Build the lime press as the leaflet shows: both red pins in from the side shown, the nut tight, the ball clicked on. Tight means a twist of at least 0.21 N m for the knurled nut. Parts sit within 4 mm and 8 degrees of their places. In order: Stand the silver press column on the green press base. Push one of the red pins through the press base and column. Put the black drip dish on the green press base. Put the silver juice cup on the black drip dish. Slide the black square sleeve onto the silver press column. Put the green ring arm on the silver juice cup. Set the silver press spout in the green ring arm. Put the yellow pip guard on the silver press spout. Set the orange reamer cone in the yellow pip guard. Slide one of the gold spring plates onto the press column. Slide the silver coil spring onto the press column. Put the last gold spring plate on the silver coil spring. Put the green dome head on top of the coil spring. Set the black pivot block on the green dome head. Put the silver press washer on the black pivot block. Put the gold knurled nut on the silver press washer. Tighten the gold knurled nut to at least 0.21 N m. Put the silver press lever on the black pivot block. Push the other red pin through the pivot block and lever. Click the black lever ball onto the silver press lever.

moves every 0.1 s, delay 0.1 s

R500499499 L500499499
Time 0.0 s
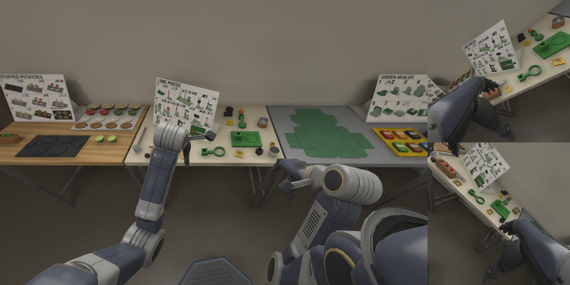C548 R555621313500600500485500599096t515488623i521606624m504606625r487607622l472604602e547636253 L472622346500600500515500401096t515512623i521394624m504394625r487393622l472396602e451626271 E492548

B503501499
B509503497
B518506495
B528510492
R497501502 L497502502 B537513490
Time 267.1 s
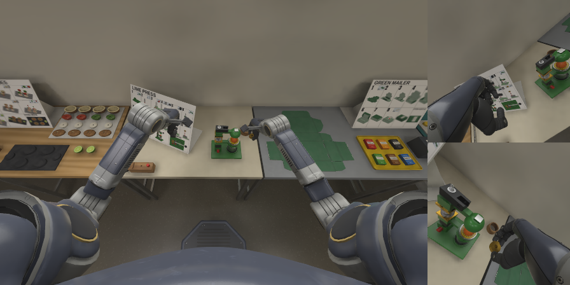C558 R545659361499600498493502600019t514529625i525563626m506561625r490541557l478542551e583621265 L457632346500600502491502400012t517472606i517434608m506457574r490459566l478461560e410618269 E500558

R461466510500496500500e497483539 L456487479498502500500
R457473511500496500500e491483539 L457486479499502500500
R453480511500496500500e485483537 L457486479499503500500
R451489510501495500500e480485533 L456486479
R451496509502494500500 L456486479499502500500
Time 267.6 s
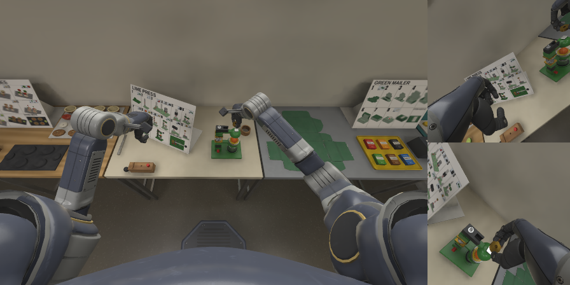C558 R522644367499600497485503599019t515529625i524564626m506561625r490542556l478542551e581613285 L434625335501600501487501401012t517472606i517434608m506457574r490459566l478461560e404618252 E500558

R458501504502493500500 L457486479499502501500
R469504499502493499500 L459486479499502501500
R483503497503495499500 L465488482499502500500
R494501497 L474490486
L484493491500501500500
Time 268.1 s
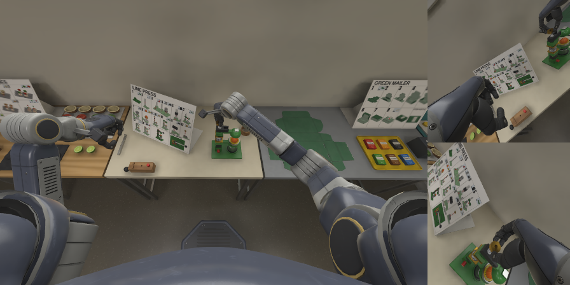C558 R505645369501600501475500597019t515529625i524564626m506561625r490542556l478542551e572609294 L412618325500600500483500401012t517472606i517434608m506457574r490459566l478461560e400616242 E500558

Le495495497
hold
L501500499
hold
hold
hold
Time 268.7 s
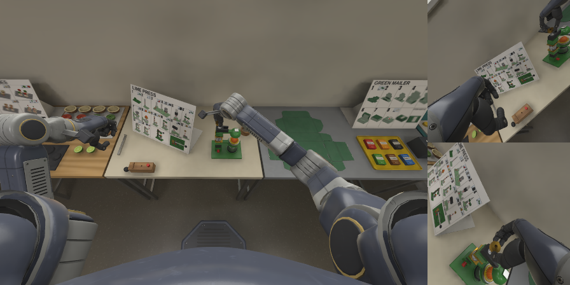C558 R505645368501600501475499597019t515529625i524564626m506561625r490542556l478542551e572610294 L409617324500600500483500402012t517472606i517434608m506457574r490459566l478461560e398614239 E500558

R503499498 L503499498
hold
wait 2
L501499499
hold
R503500499499500503500
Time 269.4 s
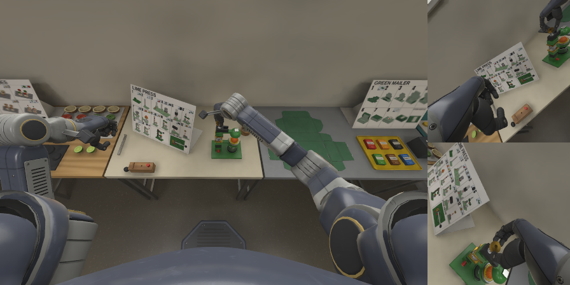C558 R505645368501600501475499597019t515529625i524564626m506561625r490542556l478542551e572610293 L409617324500600500483500402012t517472606i517434608m506457574r490459566l478461560e398614240 E500558

R505501499499500506500
R505503499499500506500
R504505499500500504500
R503507499
R501507499
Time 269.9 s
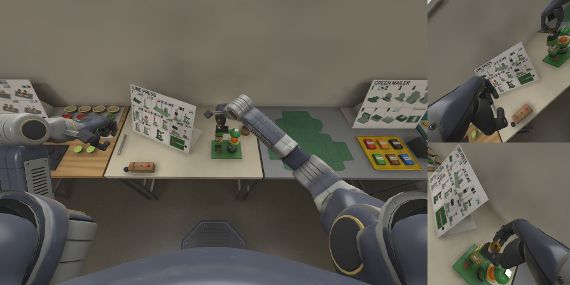C558 R506647368493600499475499597019t515529625i524564626m506561625r490542556l478542551e573612290 L409617324500600500483500402012t517472606i517434608m506457574r490459566l478461560e398614240 E500558

R500506499
R500506499
hold
Rt504523492i497484494m500494498r500501499
R501501499
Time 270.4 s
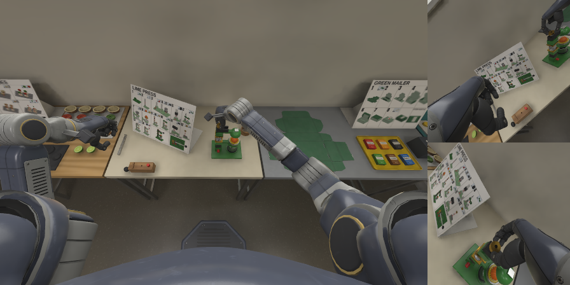C558 R506650369493600500475499597019t515529625i524564626m506561625r490542556l478542551e573613289 L409617324500600500483500402012t517472606i517434608m506457574r490459566l478461560e398614240 E500558

hold
Rt503518495i498488496m500496498
R501501499500502500500t501506499i499496499m500499500
R501501499500506500500t500499500i500501500m500501500e499499502
R501501498500521500500t500499500i500502500m500502500
R501501498499538500500i500501500m500501500
R500500497500546500500
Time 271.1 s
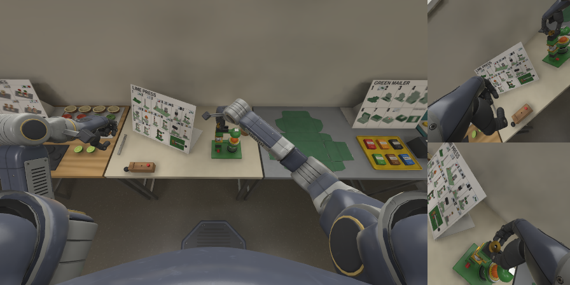C558 R506650369493600500489499599023t514527625i524566626m506562625r490543556l478542551e571613290 L409617324500600500483500402012t517472606i517434608m506457574r490459566l478461560e398614240 E500558

R500499498501548500500e465493516
R500498498501549500500
R500498498500548499500
R500499498500548499500
R500499499500548499500
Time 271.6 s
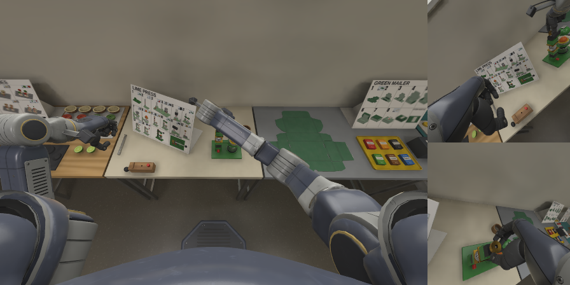C558 R506651368495600505570499572024t514526625i524566626m506563625r490543556l478542551e552610297 L409617324500600500483500402012t517472606i517434608m506457574r490459566l478461560e398615240 E500558

R500498499500544500500t502502499
R500498499500540500500
R501499498500529500500t502503499
R501499497500514500500
Rt500504500i499496499r500498510l501497508
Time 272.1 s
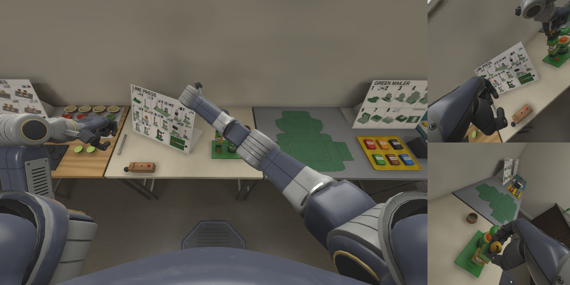C558 R506651368501600507600499504024t515526624i524566626m506564625r490543556l478542551e529597303 L410617324500600500483500402012t517472606i517434608m506457574r490459566l478461560e399615240 E500558

Rt500506499i499494499m501497499r500498508l501498506
R502499499t500505499i499495499r500499504l500499503
Rt500506499r500501498
Rt500505499m500499500l500501498
R501499499500499500500t500503500i500498500r500500499l501500500
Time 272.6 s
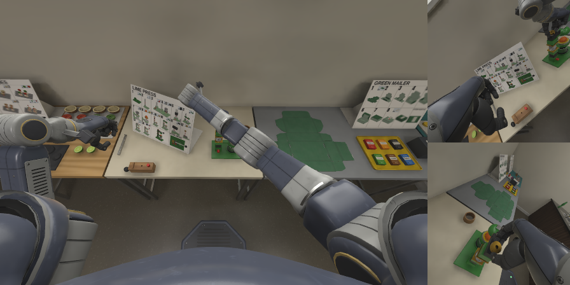C558 R506651368501600507600499501022t515526624i524564626m507563625r490541562l478540556e528596304 L410617324500600500483500402012t517472606i517434608m506457574r490459566l478461560e398615240 E500558

R502499499498498500500t500499500i500499500m499500500r500500502l500500501
R502499500497487500500t500498500i500501500m500501500
R502499501497470500500t500497500i500503500m500503500r500500502e529519497
R502500500497457500500t500496500i500505500m501504500
R502500499497451500500
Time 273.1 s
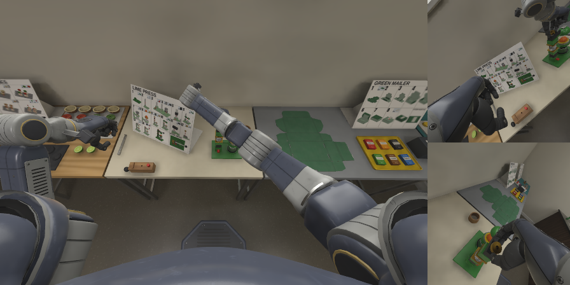C558 R506650368500600503597499523026t515524625i524565626m506565625r490541563l478540557e534599303 L410617324500600500483500402012t517472606i517434608m506457574r490459566l478461560e399615240 E500558

R501500499498449500500t500499500i500504500m500503500l501500501
R500500499499448500500t500502500m500503500r500499501e546518485
R499499499500447500500i500501499r500500502l500500502
R500499499500447500500m500501500r500500502
R500500499500448500500e537506486
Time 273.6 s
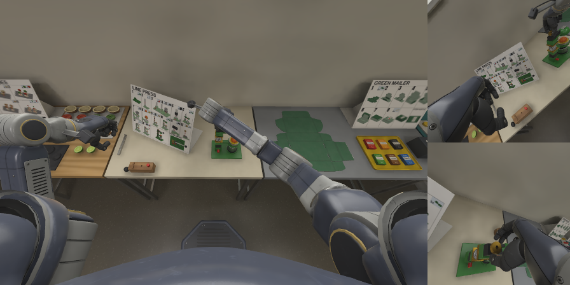C558 R506651369500600500537501593032t515523625i524570626m507569625r490541564l479540558e558611296 L410617324500600500483500402012t517472606i517434608m506457574r490459566l478461560e398615240 E500558

R500500499500449501500r500499501
R501499500500450501500l501499501
R501498500500452501500
R501499499500453501500
R501499499500454501500
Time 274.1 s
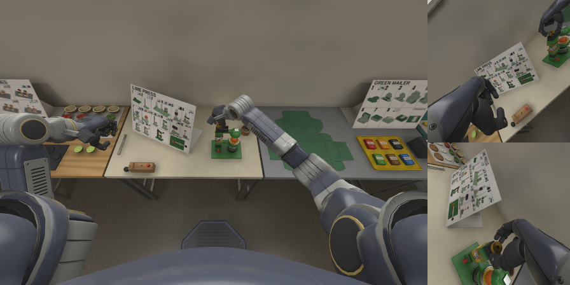C558 R505651368501600499445501584031t515524625i524570625m507570625r490540566l479539559e574611292 L409617324500600500483500402012t517472606i517434608m506457574r490459566l478461560e398614240 E500558

R501499500500455501500
R501498500499453501500
R501498499499451500500
R499498499500460501500
R499498499500479502500
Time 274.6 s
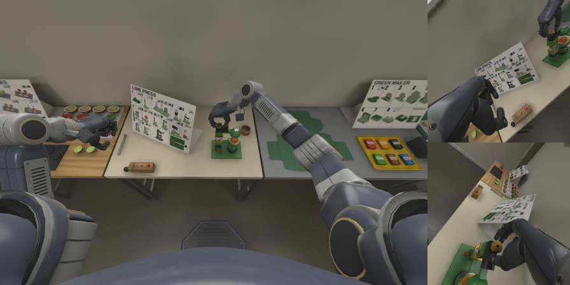C558 R506651368501600499401501511031t515524625i524570625m507570625r490540566l479539560e570599303 L409617324500600500483500402012t517472606i517434608m506457574r490459566l478461560e398614240 E500558

hold
hold
hold
hold
hold
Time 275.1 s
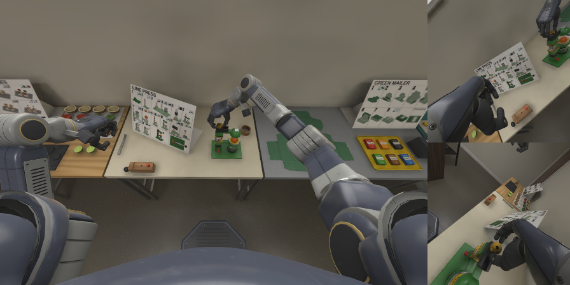C558 R505650368500600499400500492031t515524625i524570625m507570625r490540566l479539560e567596306 L409617324500600500483500402012t517472606i517434608m506457574r490459566l478461560e398614240 E500558

hold
hold
hold
R501499499501501500500t500505500i500497500m500497500
R502500499501506500500t500506500i500496500m500495500e506501498
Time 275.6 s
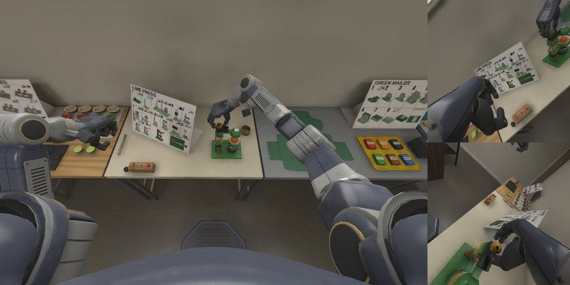C558 R505650368500600500400500492031t515524625i524570625m507570625r490540566l479539560e567596306 L409617324500600500483500402012t517472606i517434608m506457574r490459566l478461560e398614240 E500558

R502501499500523499500t500502500i500496500
R501500499500540499500t500504499i499500500m500499500
R500499498500547500500t501509497i499498499m500498498r500501498l500500498e517528472
R500498498501547501500t501515496i499495499m499496498r500500497
R500498499501546501500t502515495i499493498m499494497r500500497l501500497
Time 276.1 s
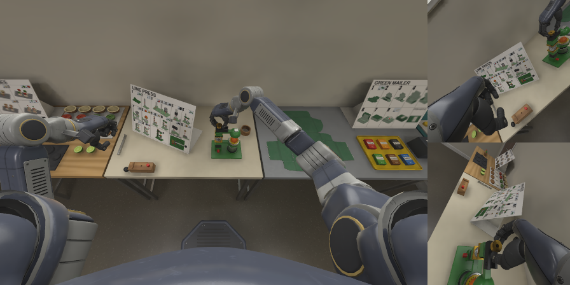C558 R505651368501600499413501550022t515529624i523567625m507565625r490540565l479539559e574604297 L409616324500600500483500402012t517472606i517434608m506457574r490459566l478461560e398614240 E500558

R500498500501546500500t503518494i499491497m499492497r500500497
R500499500500548500500r500500497l501501497
R501499501500549500500i499490498r500500497
R501498501500550499500t503518495r500500497l500500498
R502498500501551499500r500500497l500500498
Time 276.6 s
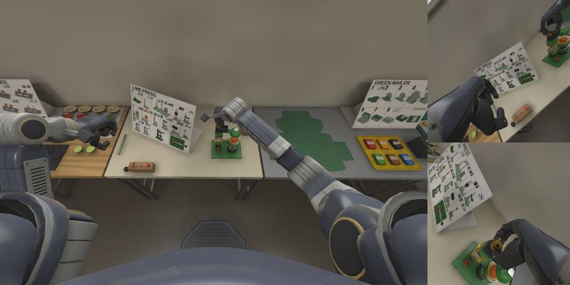C558 R506651368499600499484501599020t514530624i524566625m505564624r490540561l479540555e570613291 L409616324500600500483500402012t517472606i517434608m506457574r490459566l478461560e398614240 E500558

R502499500501552499500t503518495i498492497m500494498l500500498
R503499501500551499500t502515496i498494498m501496499r500501498l500501498e459485520
R503499501500551499500t502513496i499495498m501497499
R503499500500551499500t503512497i499496499m500498500r500501499l500501499
R504498500500550499500t503511497i499497499m500499500r499501499l500501499
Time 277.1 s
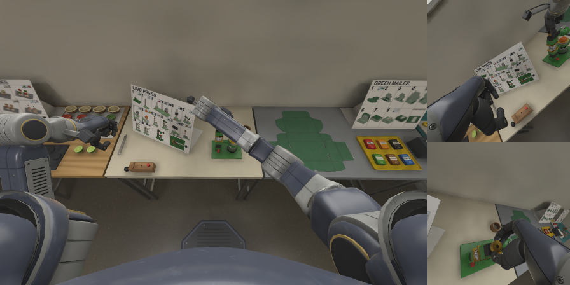C558 R506651369499600500571501571021t513529624i524565625m506563624r490541558l479540552e550610298 L410617324500600500483500402012t517472606i517434608m506457574r490459566l478461560e398614240 E500558

R504499500499547499500t504511498
R503499499499538499500t504510498i500498500r500501499
R503499498499521499500i500499500r500501499
R503499498m500499500
Rt505509498m500499500r500501499
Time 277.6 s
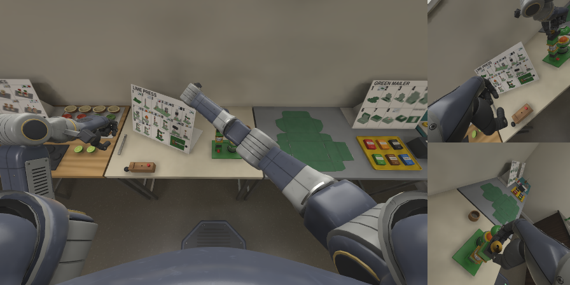C558 R506651369500600500599500515022t513528624i523565625m506564625r490542556l478541551e530597304 L410617324500600500483500402012t517472606i517434608m506457574r490459566l478461560e399614240 E500558

Rt505508498r500501500
Rt503505499i500499500m500500499
R503499499500498500500t500501500i500499500m500500499r500499500
R503499499500490500500t499499500i500501500m500502500r500499500
R503500499499474500500t499498500i500503500m500503501e527519495
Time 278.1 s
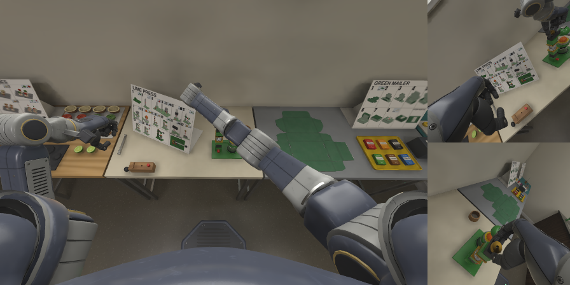C558 R506651369499600501598500518023t513526625i523565625m506564624r490542556l478541551e530597304 L410617324500600500483500402012t517472606i517434608m506457574r490459566l478461560e399614240 E500558

R502500499499460499500t500498500i500505500m500504501
R501500498499452499500t500499499i500503500
R501500498500448500500i500501500m500502500
R500500498500447500500e546519482
R500500498500447500500
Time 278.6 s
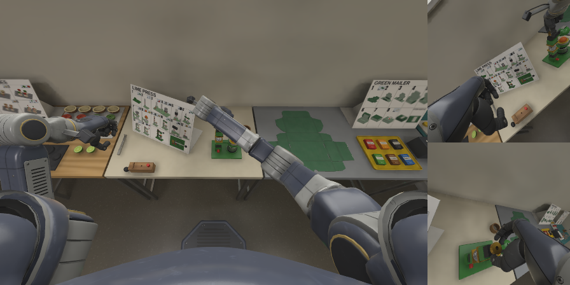C558 R506651369500600500554500584031t513523624i523569625m506569625r490542556l478541551e550610297 L410617324500600500483500402012t517472606i517434608m506457574r490459566l478461560e398614240 E500558

R500500499499447500500t500499500r500499502l500499501
R500500499499447501500t501500500i500501500r500497503l501497503e535503488
R500499499500449501500m500501500r500499506l500498505
R501499499500451501500
R501499499500453501500t501501500r500500503l500500502
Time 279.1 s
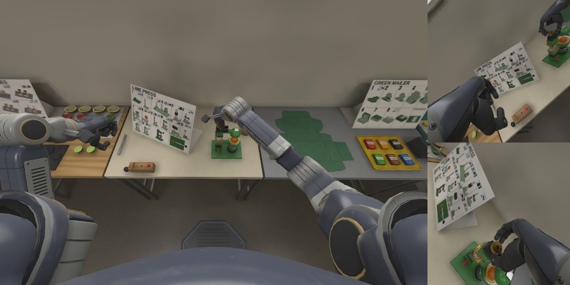C558 R505651369501600500461501592031t514523624i523569625m506569625r490540561l478539555e569613290 L409617324500600500483500402012t517472606i517434608m506457574r490459566l478461560e398614240 E500558

R501499499500454501500r500500502l501500502
R501500499500454501500r500500502
R501500499499453501500r500500502
R500499499499452500500r500500502l500500502
R500498499500452501500r500500502
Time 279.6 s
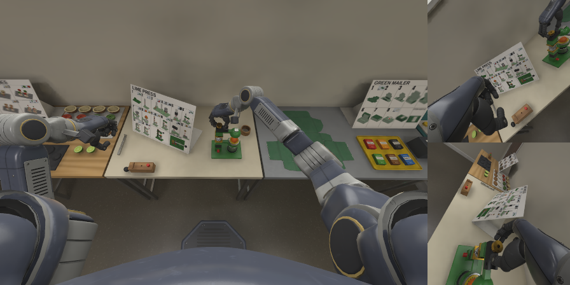C558 R506651368501600500404501528031t514524624i523570625m506570625r490540564l479539557e573605298 L409617324500600500483500402012t517472606i517434608m506457574r490459566l478461560e398614240 E500558

R500497498500456501500
R499497498500474501500l500500501
R500498498500491501500
hold
hold
